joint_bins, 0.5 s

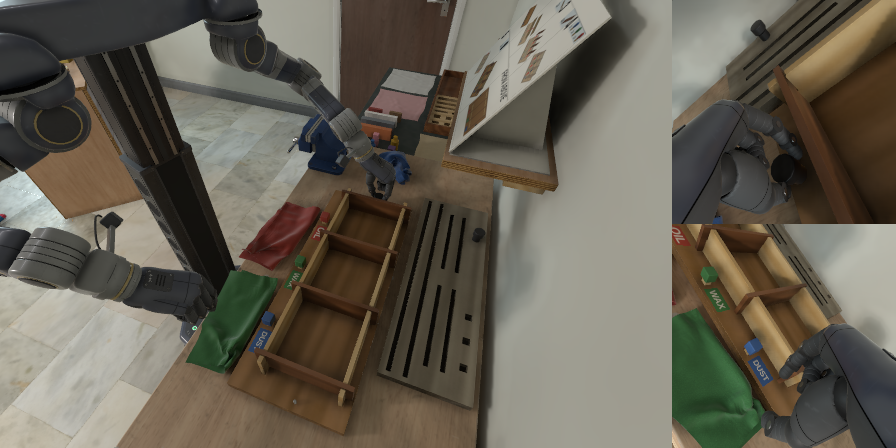R joints 88 78 -100 117 89 -49 -22, 393 -233 162, 4 4 -100, 67 74 5, 22, tips 15 21 124, 15 73 126, 6 43 74, -10 41 66, -22 39 59. L joints 93 54 -109 109 22 -60 50, 434 341 51, 1 0 -100, -95 -31 -1, 5, tips 2 -32 124, 28 -59 125, 7 -44 69, -9 -41 62, -22 -41 56. Torso joints 693. Base. Camera 774 -312 720, -41 54 -74, 79 62 1

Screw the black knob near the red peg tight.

129 128 128 128 128 128 128 61 128 128 128 128 128 128 128 128 128 128 128 128 128 128 128 128 128 128 129 128 128 128 46 128 146 131 127 111 131 128 128 128 128 128 128 128 128 128 128 128 128 128
